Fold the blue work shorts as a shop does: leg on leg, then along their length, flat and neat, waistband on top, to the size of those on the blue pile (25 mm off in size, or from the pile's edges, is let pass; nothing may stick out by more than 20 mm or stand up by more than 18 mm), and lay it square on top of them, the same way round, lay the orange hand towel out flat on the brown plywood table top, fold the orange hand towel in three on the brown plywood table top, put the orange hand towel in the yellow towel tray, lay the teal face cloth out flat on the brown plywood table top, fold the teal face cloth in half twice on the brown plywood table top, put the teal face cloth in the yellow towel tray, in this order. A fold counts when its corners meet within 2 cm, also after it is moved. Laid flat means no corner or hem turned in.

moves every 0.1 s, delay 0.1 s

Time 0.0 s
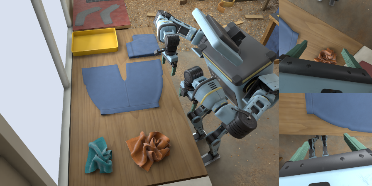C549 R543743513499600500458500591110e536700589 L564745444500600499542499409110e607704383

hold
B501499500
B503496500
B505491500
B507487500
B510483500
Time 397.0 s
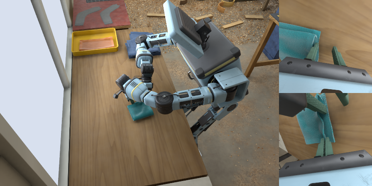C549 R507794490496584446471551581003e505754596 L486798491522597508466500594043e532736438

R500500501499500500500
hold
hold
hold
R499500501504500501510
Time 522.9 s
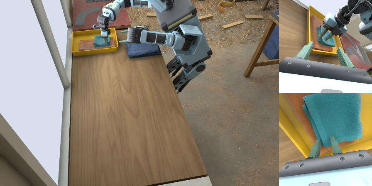C549 R427788648499600507496493600033e470726707 L460767633412537531513455588077e491708553

R502493499503500500497
R503493498505499500494
R504493497505499500500
R505494497505500500500
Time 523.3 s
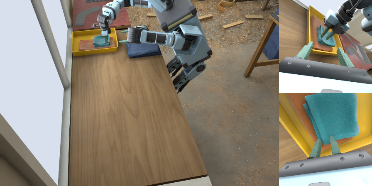C549 R428784648499599512495488599028e470724706 L460767633412537531513455588077e491708553

R505496497504500500500
R503497498
R502498498501500500500
R501499499501500500497
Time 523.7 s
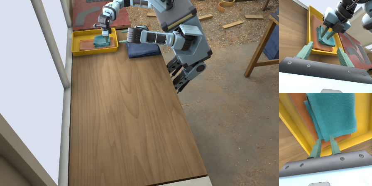C549 R429783647499599517495483599028e469722703 L460767633412537531513455588077e491708553

R500500500
hold
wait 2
R502500499501501500500
R503501499504501501500
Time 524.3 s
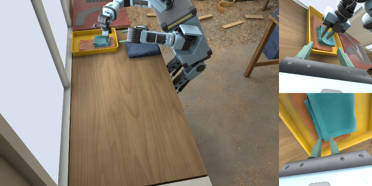C549 R429783646499598517495483598025e469722703 L460767633412537531513455588077e491708553

R505501499506500501500
R506502498508500500497
R506503499509500500500
R505503500508500500500
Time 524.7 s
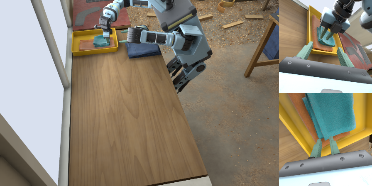C549 R431783646499597525496474597022e468721699 L460767633412537531513455588077e491708553

R504503501508500500500
R503504502507500501500
R503506502506500501500
R502507502504500500500
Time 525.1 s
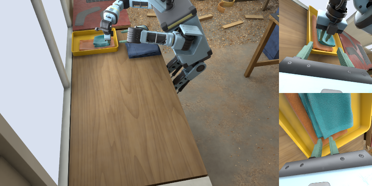C549 R433785646498593537497463593022e467721694 L460767633412537531513455588077e491708553

R501506503503500499500
R501504504502500500500
R501503505
R500502506
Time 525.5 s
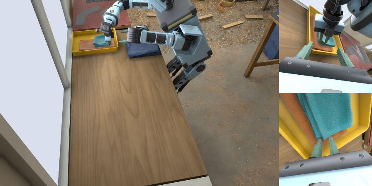C549 R434787647498591541497458591022e467723693 L460767633412537531513455588077e491708553

R499501506
R499501505
hold
hold
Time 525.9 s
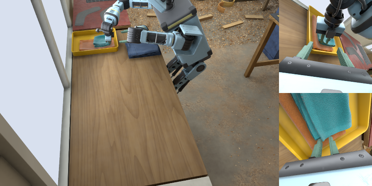C549 R434788650498591542497458591022e467723695 L460767633412537531513455588077e491708553

hold
R500499500501500499500
R500498499501500499492
R500499498
R500500497500500500486
